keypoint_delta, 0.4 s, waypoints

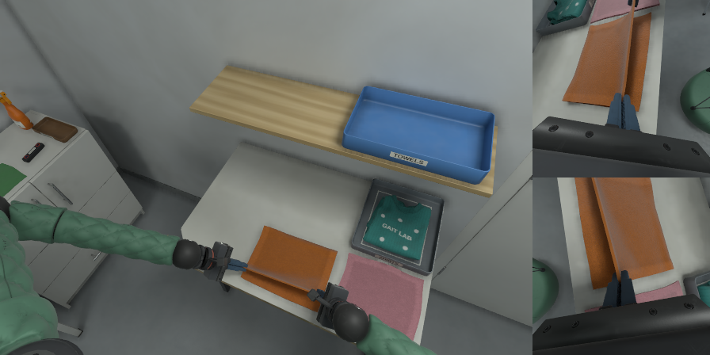R 97 1020 316, -25 78 57, 37 -47 80, 3. L -147 1015 409, 72 69 7, -37 47 -80, 3. Base. Camera 1072, -5 79 61, 100 7 0

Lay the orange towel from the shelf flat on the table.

R493517485504497507501500499 L493519486503498508499501500 B500500500
